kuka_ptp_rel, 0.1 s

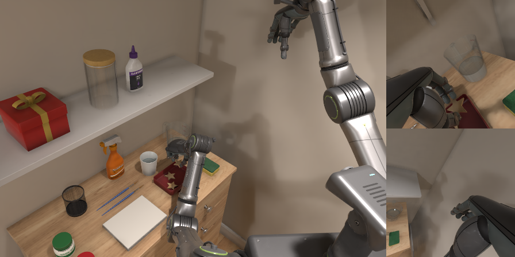R joints 124 12 30 14 -115 22, 709 -13 1511, 0 0 -100, 100 0 0, 114, tips 18 -13 147, 25 124 148, 5 125 149, -15 125 145, -33 123 122. L joints 44 10 98 -19 -108 36, 751 296 935, 9 6 -99, -78 -62 -10, 28, tips 18 -33 148, 29 -80 149, 7 -79 149, -12 -51 67, -26 -50 61. Torso joints 677. Camera -246 383 1885, 79 -11 -60, -8 -99 8

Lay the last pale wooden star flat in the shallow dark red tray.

L: PTP_REL {A1 -0.37, A2 -0.11, A3 0.39, A4 0.49, A5 -0.30, A6 -0.42}
L: GRIP(13.2)
